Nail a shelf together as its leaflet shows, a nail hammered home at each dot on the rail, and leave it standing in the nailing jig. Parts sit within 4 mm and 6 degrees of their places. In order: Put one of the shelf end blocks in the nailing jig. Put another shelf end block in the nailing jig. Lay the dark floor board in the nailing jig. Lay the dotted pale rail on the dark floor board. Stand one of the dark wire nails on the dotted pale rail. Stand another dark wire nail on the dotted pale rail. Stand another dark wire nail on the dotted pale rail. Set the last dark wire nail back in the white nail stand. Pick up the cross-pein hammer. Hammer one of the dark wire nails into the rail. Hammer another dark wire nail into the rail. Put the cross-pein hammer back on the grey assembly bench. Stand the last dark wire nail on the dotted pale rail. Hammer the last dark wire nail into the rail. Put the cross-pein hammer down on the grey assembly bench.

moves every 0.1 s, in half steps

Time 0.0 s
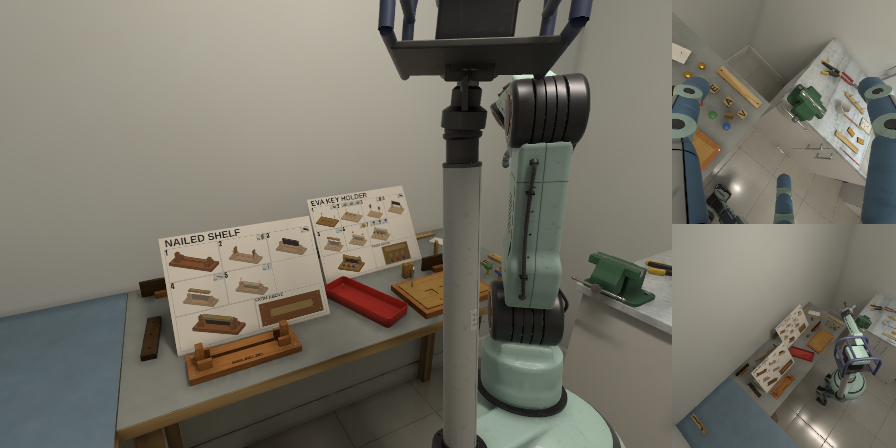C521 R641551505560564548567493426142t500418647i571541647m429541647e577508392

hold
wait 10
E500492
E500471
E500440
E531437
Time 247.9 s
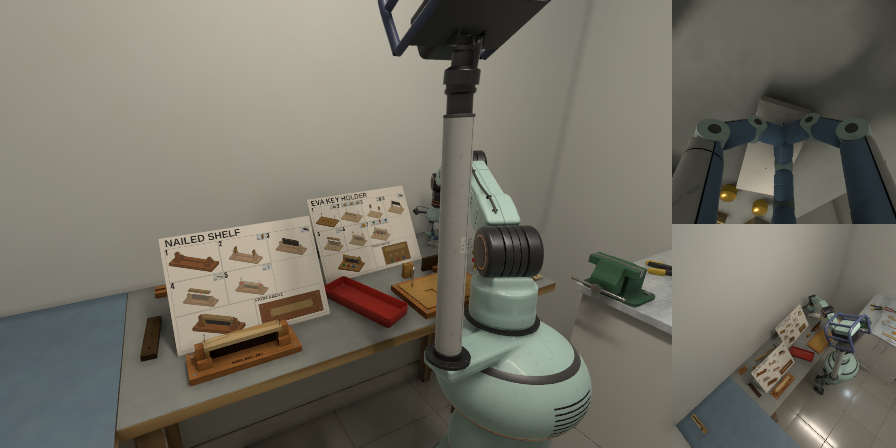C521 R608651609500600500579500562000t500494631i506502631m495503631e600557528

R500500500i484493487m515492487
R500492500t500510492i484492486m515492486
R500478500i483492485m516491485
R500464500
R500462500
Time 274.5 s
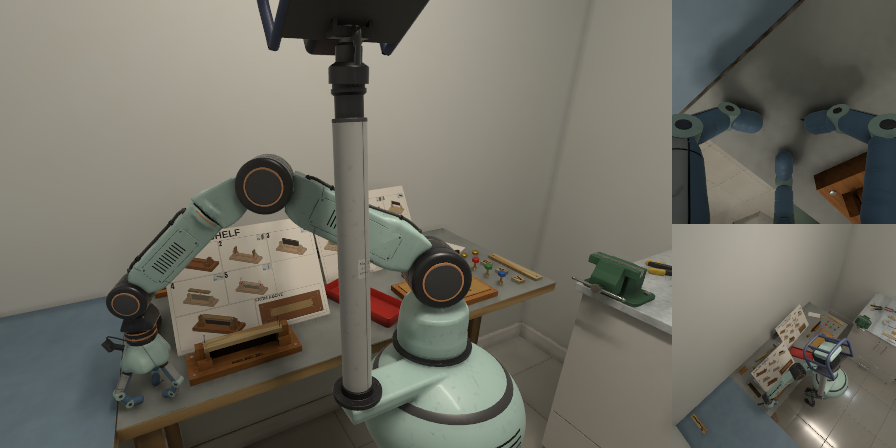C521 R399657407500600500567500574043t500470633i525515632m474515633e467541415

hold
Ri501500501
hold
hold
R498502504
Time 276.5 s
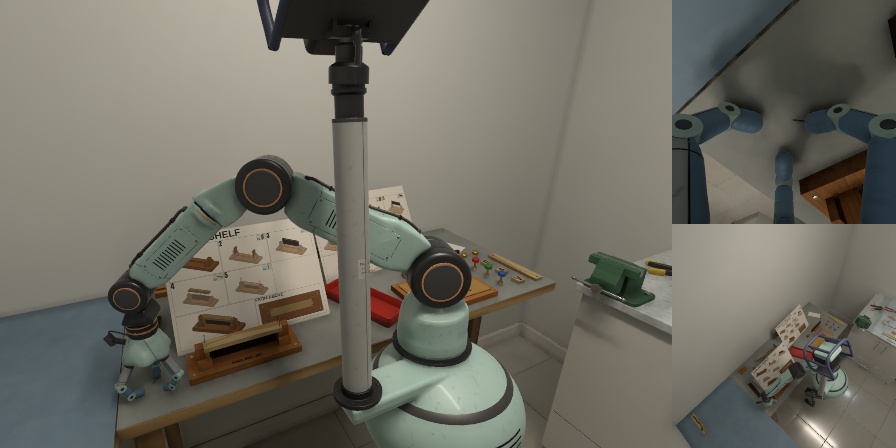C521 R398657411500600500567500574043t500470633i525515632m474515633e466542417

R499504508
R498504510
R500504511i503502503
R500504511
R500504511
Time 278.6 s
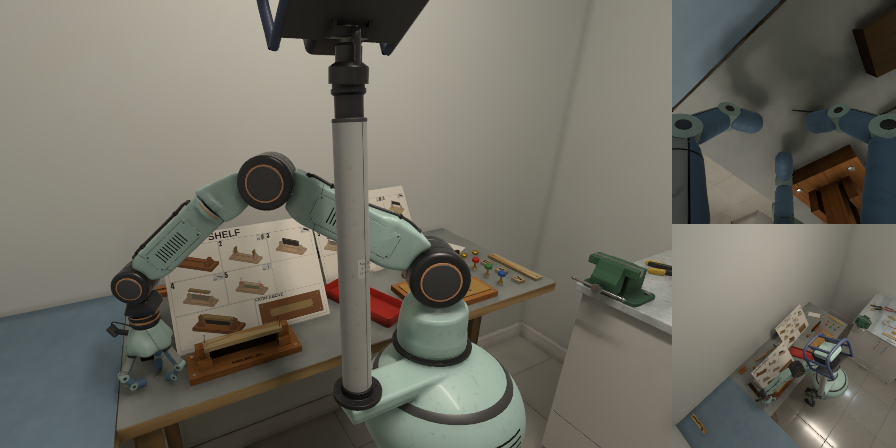C521 R397654416500600499567500574043t500470633i526515633m474515633e467540420

R500486500
R500476500
R500472500
R501474498
R500482500
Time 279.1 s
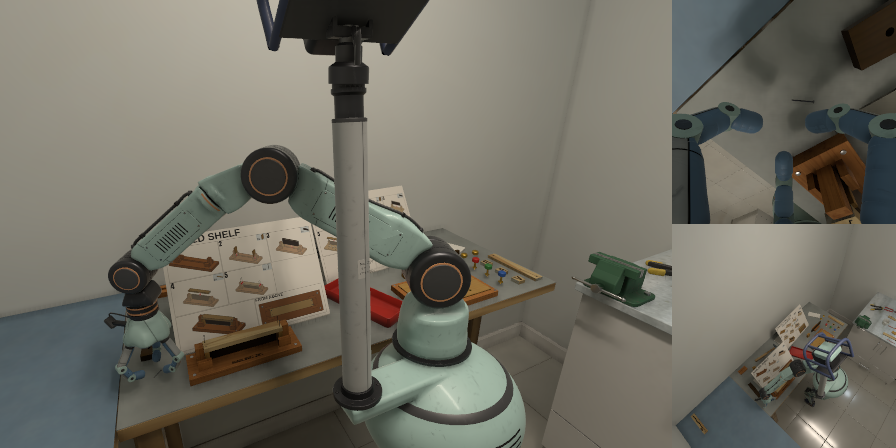C521 R397648415500600499567500574043t500470633i526515633m474515633e469537420

R500494500
hold
hold
R502480501t500495504i510506510m490506510
R504456500t500485512i520511514m480511514
R507436499t500478513
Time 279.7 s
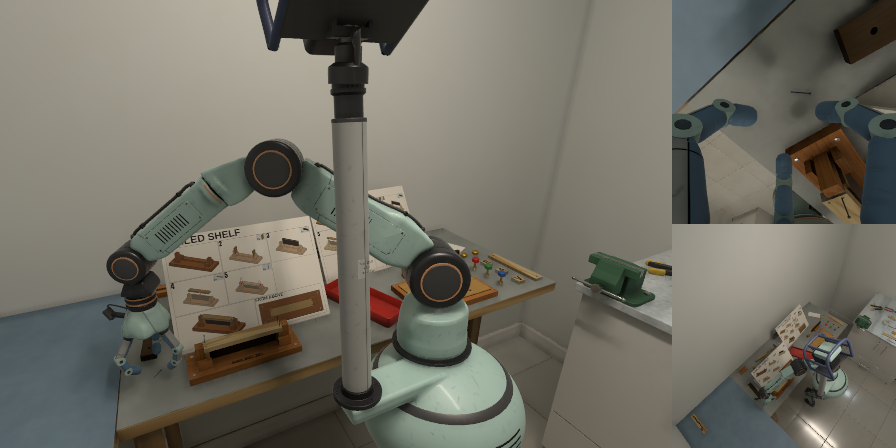C521 R398641415500600500567500574071t500460641i539523644m461523644e471534420

R513428501
R528432510500498500500m497502501
R549444518501494498500
R568464528501492498500
R582484536500492500500
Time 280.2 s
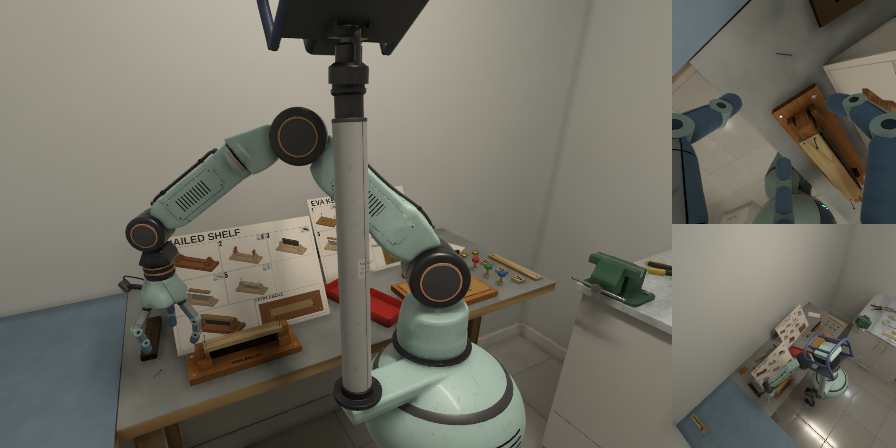C521 R410627420500600500563500577088t500447647i545526647m455526647e483520422

R588494539500492500500
R586496538501492498500
R586496538501490498500
R582500536501492498500
R575510533501494498500
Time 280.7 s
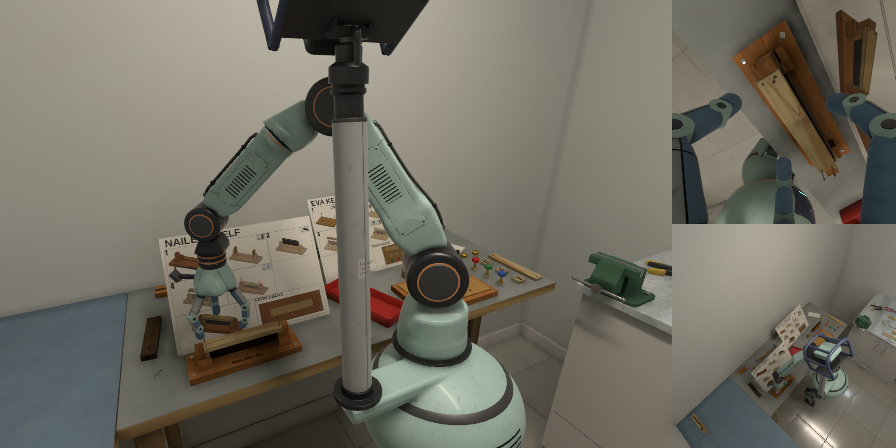C521 R434627430499600500557500582088t500447647i545526647m455526647e499508427

R563520531
R548522524
R532518516
R516510509
R504504502
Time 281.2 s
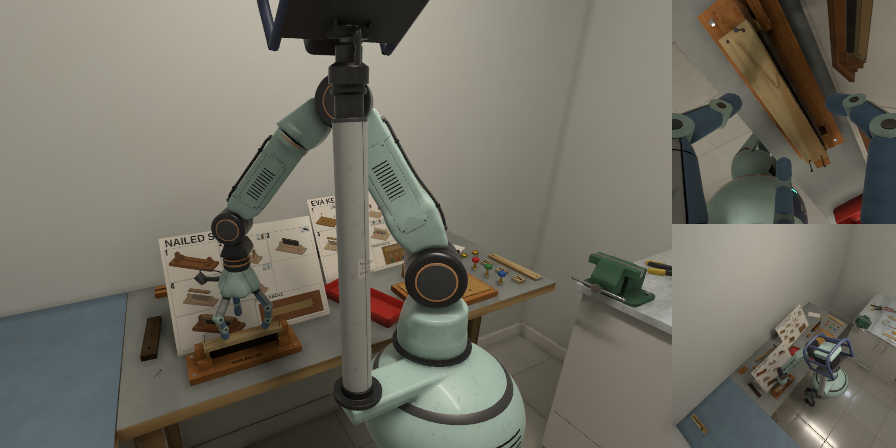C521 R444631435500600500557500582088t500447647i545526647m455526647e503506430

hold
hold
R500514500
R500528500
R498534499
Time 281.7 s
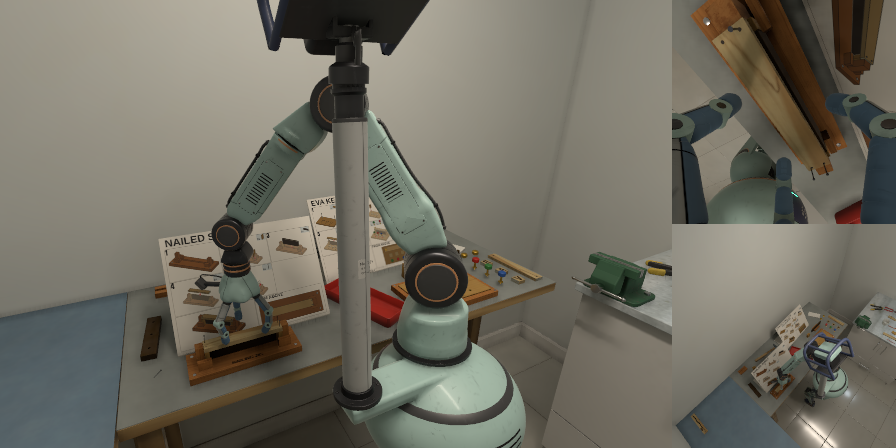C521 R443635435500600500557500582088t500447647i545526647m455526647e501507430

R500532500
R499524502
R498516506
R497506507
R498502506
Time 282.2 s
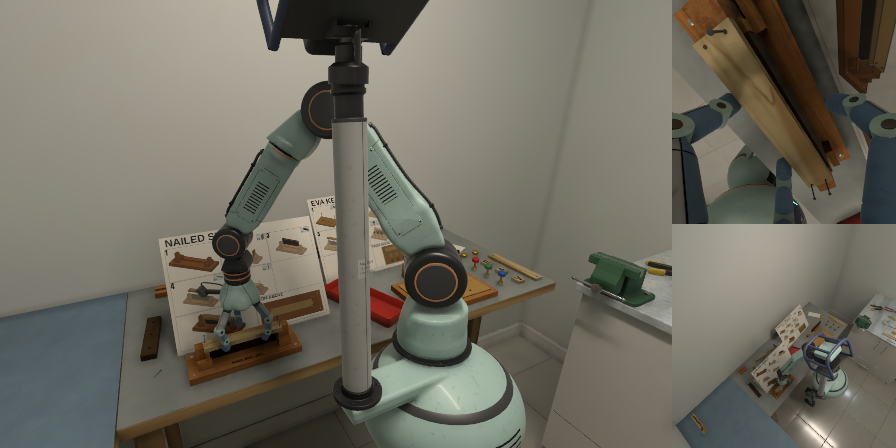C521 R443640436500600500557500582088t500447647i545526647m455526647e497510431

R498500504
R498500504
R498500504
hold
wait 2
R497500501
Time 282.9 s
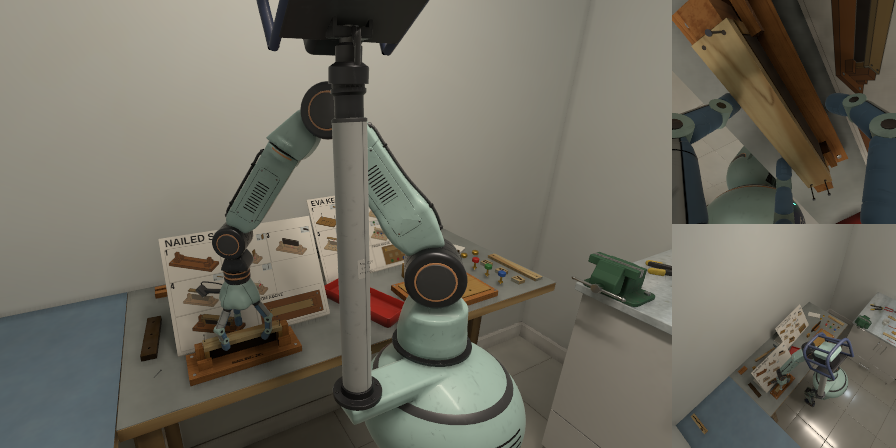C521 R443640437500600500557500582088t500447647i545526647m455526647e497510431

hold
R499500502
hold
hold
R503492493
R505482487
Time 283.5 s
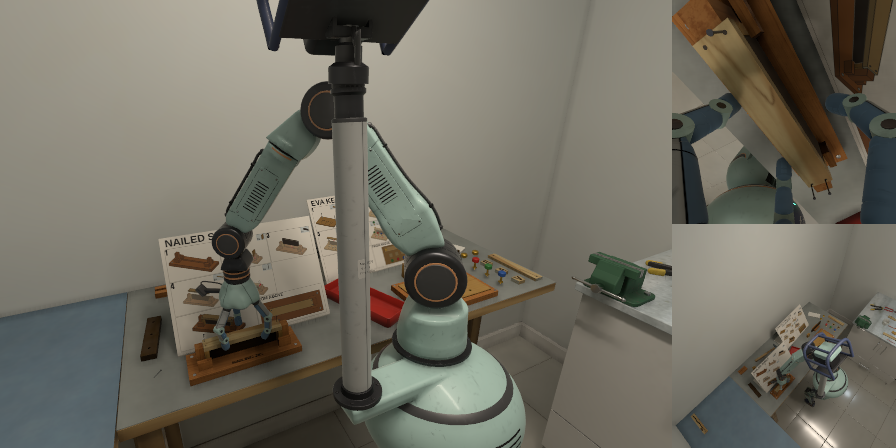C521 R443639437500600500557500582088t500447647i545526647m455526647e498510431

R502468490
R498458495
R497462497
R498472499
R498484499
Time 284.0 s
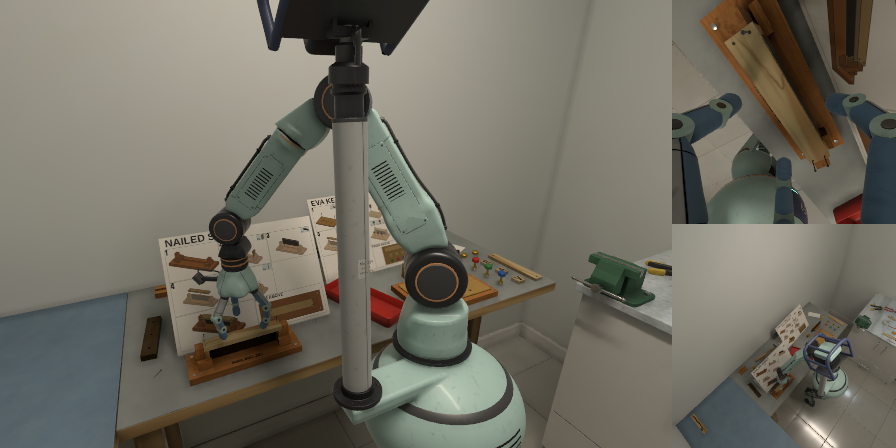C521 R443630435500600500557500582088t500447647i545526647m455526647e503506429

hold
hold
hold
R480496492500508500500t500511497i490494495m510494495
R458492482500518500500t500512496
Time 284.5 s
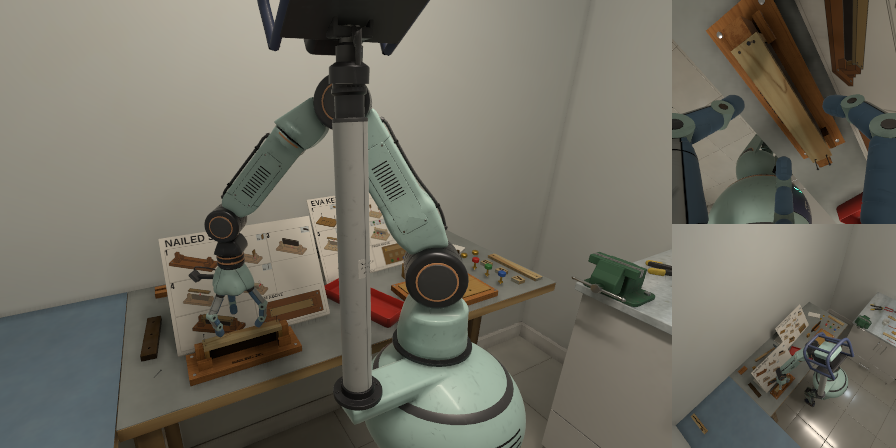C521 R439629434500600500560500580076t500454645i540523644m460523644e503506429

R441488475500526500500t500512494i489494493m511494493
R432488472500530500500t500510492i487493489m512493489
R425492473500532500500t500513490i489494491m511494491
R420496478499534502500i491495495m509495495
R421502482499536502500i492496498m508495498
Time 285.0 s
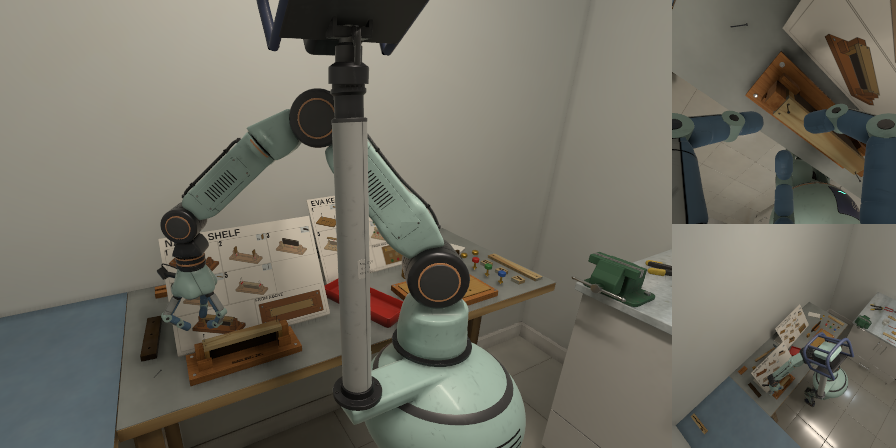C521 R419627427500600500581500558039t500472633i524514633m476514633e492513426

R422508485500538500500t500502499i489494500m511494500
R421510487500538500500t500503500i495497500m505497500
R421512487501536503500t500506500i495497500m505497500
R427520489501534503500t500506500
R437530491499530502500t500505500
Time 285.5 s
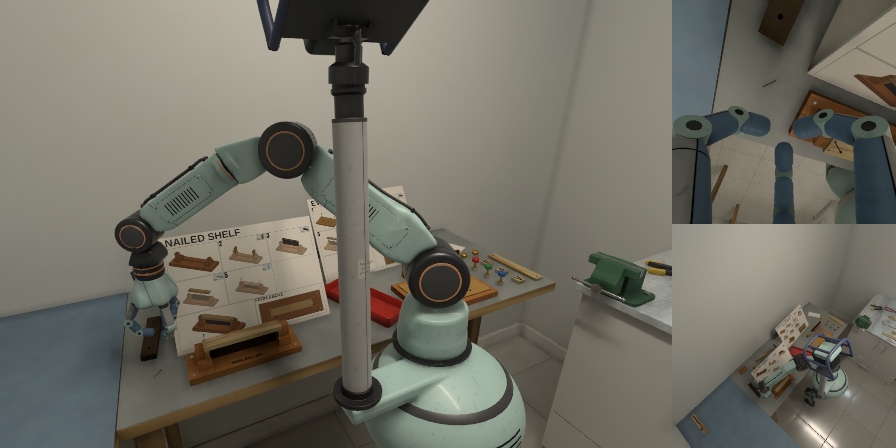C521 R399631424501600500596499527021t500478633i515509633m485509633e477526423

R458542496499520502500t500505500
R478550500500510500500t500505500
R493552501t500502498i496497498m504498498
R497554501t500500499i499499499m501500499
R499554502t500501500i501500500m500501500
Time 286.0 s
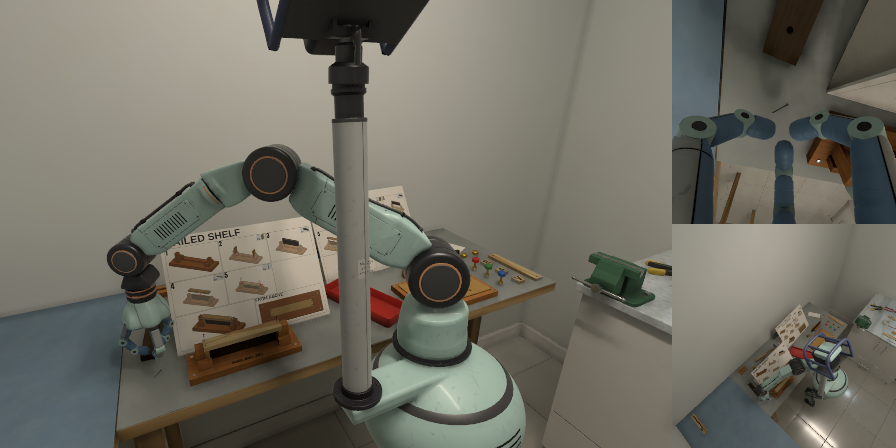C521 R394645423501600500598499521015t500482632i513507632m487507632e469537423

R499552502i501501501m499501501
R501532503m499500501
hold
hold
hold
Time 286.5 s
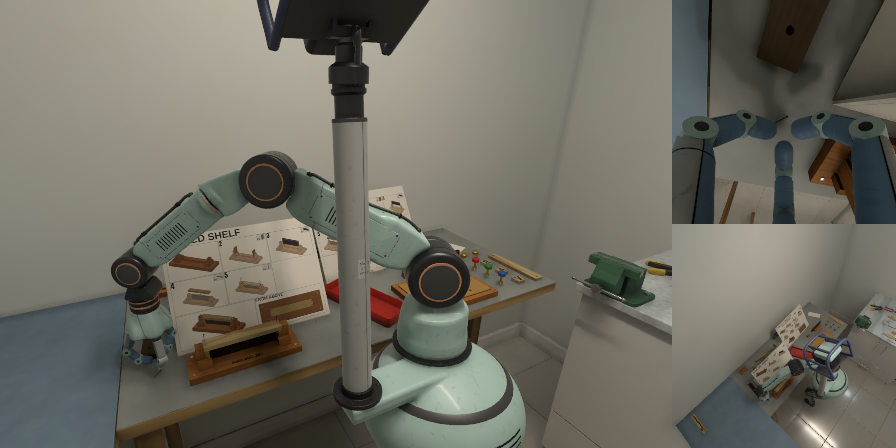C521 R394650424501600500598499521016t500484633i514508633m486508633e467541423

R498516499
R497530501
R499532502
R500524500
R500518500
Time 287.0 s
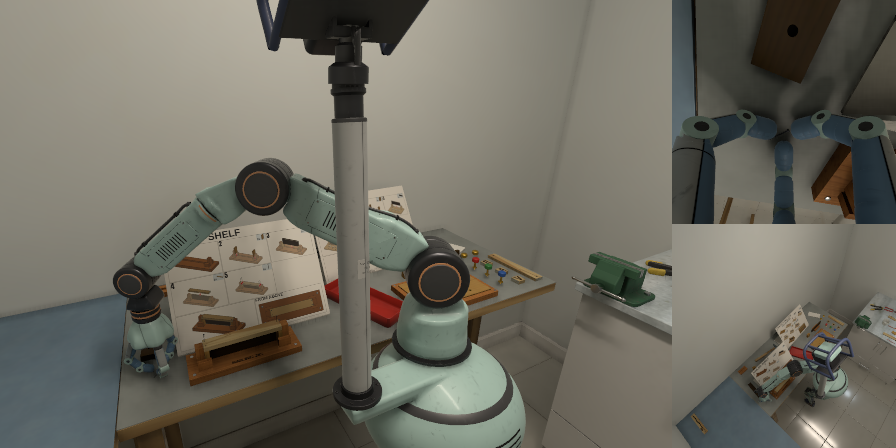C521 R394657424501600500598499521016t500484633i514508633m486508633e465544423

R500514500
R500508500
hold
Ri501500500
hold
Rt500505500i496498500m504498500
hold
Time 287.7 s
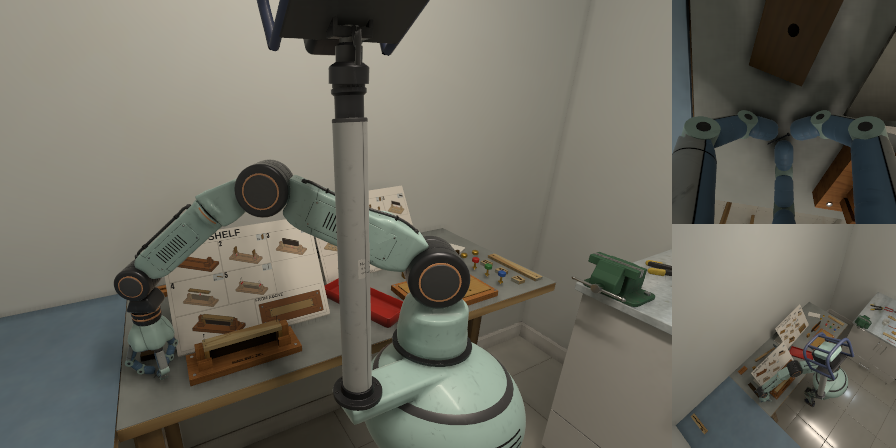C521 R394658424500600500598500521011t500487632i512507632m488507632e465545423

Ri496498500m504498500
Rt500504500i496498500m504498500
Rt500504500i496498500m504498500
Rt500504501i496498501m504498501
Rt500504501i496498501m504498501
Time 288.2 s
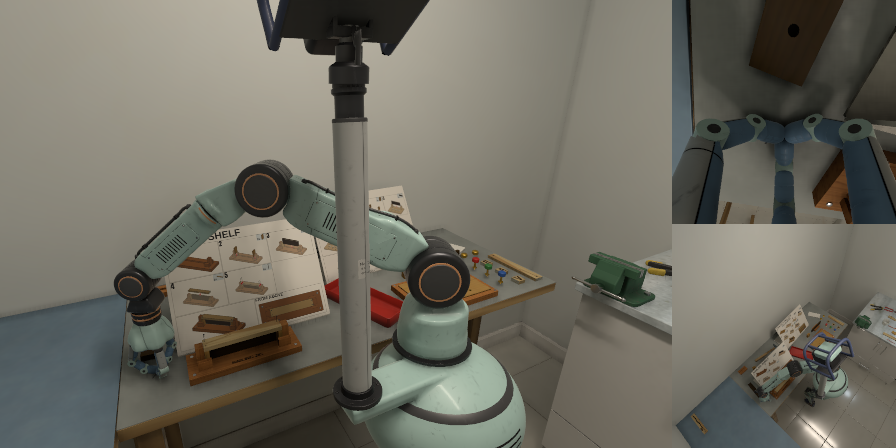C521 R394658424500600500598500521000t500492633i507505633m493504633e465545423

Rt500500499i500499500m500499500
Rt500503498i496497497m504497497
Rt500505497i494496496m506496496
hold
hold
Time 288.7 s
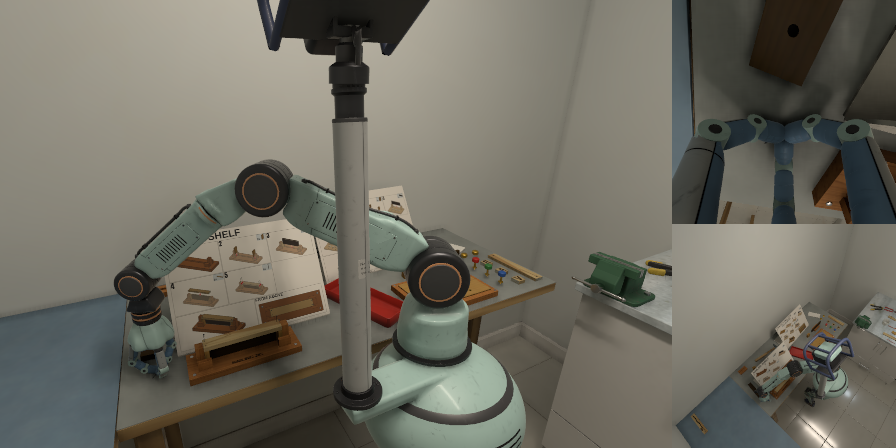C521 R394657424500600500598500521000t500493633i506504633m493504633e465545423

hold
hold
R500498500
R500490500
R500482500
R502478501
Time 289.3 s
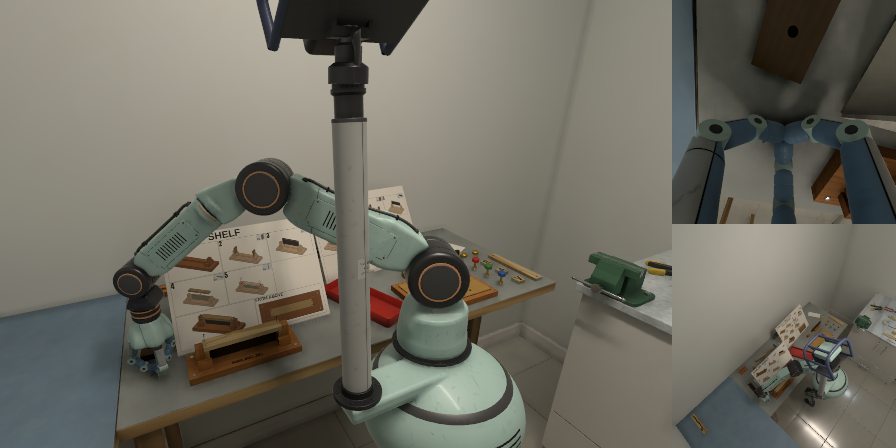C521 R394655424500600500598500521000t500494633i505503633m494503633e466544423

R500474500
R500472500
R501484498
R500496500
hold
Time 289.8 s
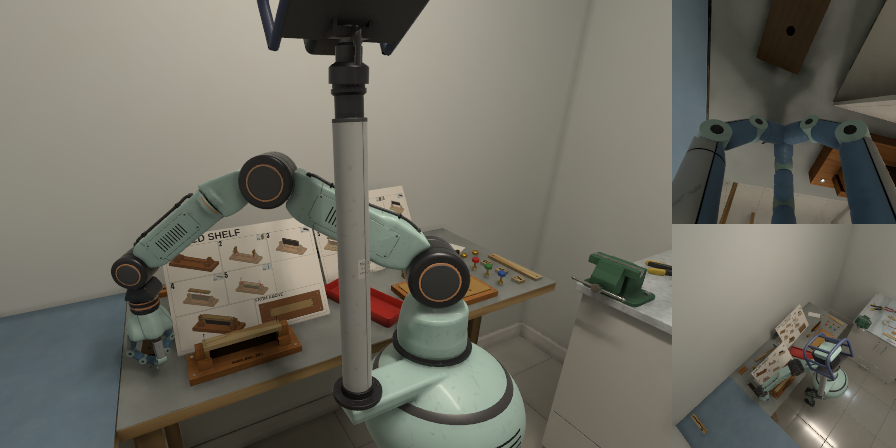C521 R394651424500600500598500521000t500494633i505503633m494503633e467541423

R500500500
R501496498i496498497
R502478496499496502500t500503498i497498498m504498497
R504460495499492502500
R507442494500490500500
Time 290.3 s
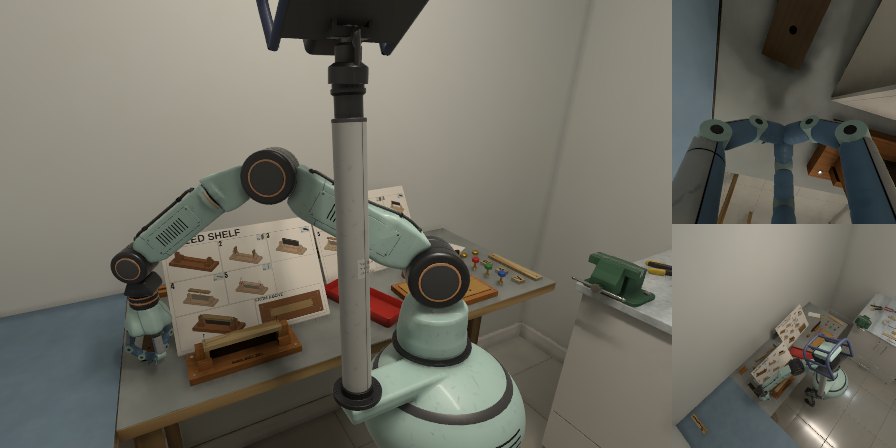C521 R395646423500600500597500524000t500494633i505503633m494503633e469538423

R508430492501488498500
R506426492500488500500
R506424492500488500500
R508414492501488498500
R505406493501490498500
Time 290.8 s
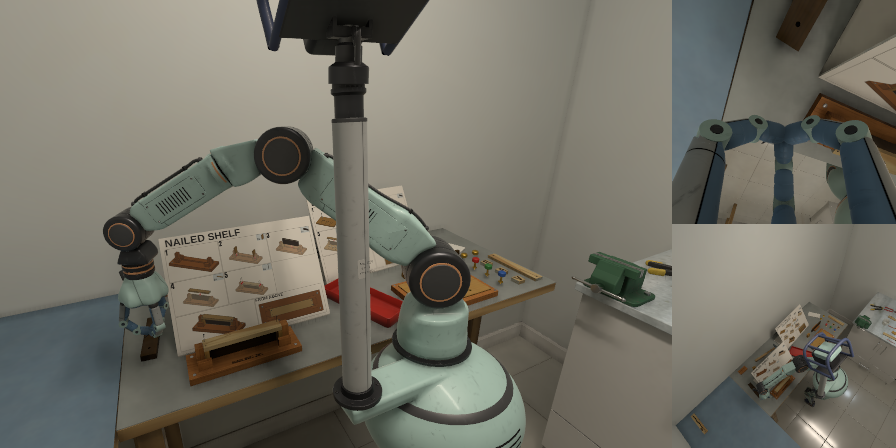C521 R397625421500600500594500534000t500494633i505504633m494503633e476528422

R502432496
R501472498
R500494500
hold
hold
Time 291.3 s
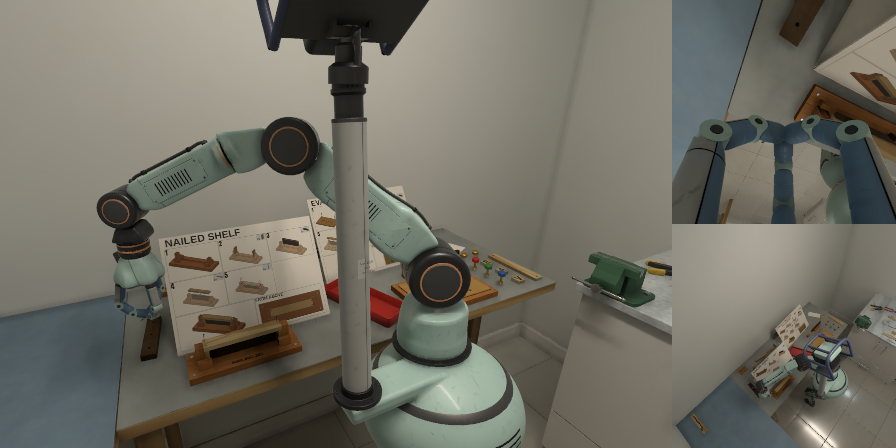C521 R397616421500600500593500536000t500494633i506504633m493503634e479524421

R500500500 B500499500
B500495500
B500490500
B500484500
R502498501499500502500 B500479500
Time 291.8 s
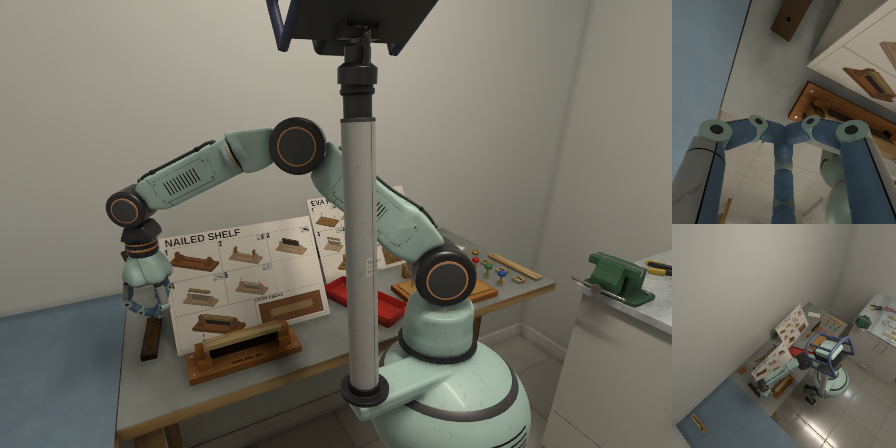C521 R401616423500600500593499536000t500494633i506504633m493503634e482525423

B500475500
B500471500
R502500501 B500468500
B500466500
B500465500
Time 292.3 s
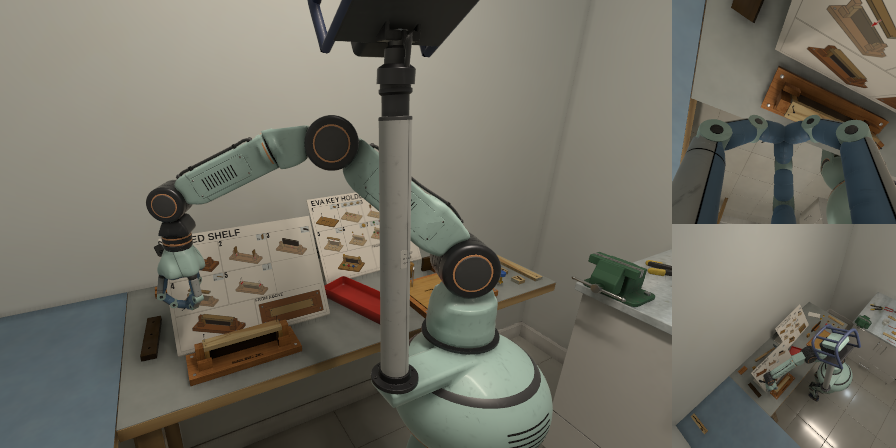C521 R417616430500600500593500536000t500494633i506504633m493503634e497524430

B500464500
B500465500
B500466500
B500467500
B500470500
